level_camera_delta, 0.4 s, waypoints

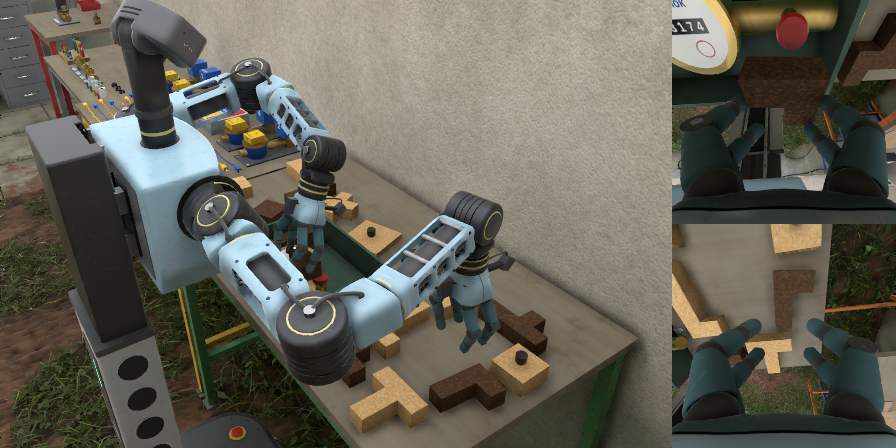R 188 699 772, 0 100 0, 47 0 -88, 46, tips 19 -31 131, 19 31 131, -19 31 131, -19 -31 131. L -111 710 1015, -32 91 -26, 52 -6 -85, 70, tips 19 43 131, 19 -44 131, -19 -31 131, -19 31 131. Base. Camera 1660, -2 53 85, 100 3 0

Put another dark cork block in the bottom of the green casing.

R500500501500500500501t500500500i500500501m500500500r500499500 L502510488498496500485t500490500i500517499m500506499r500494499 B500500500
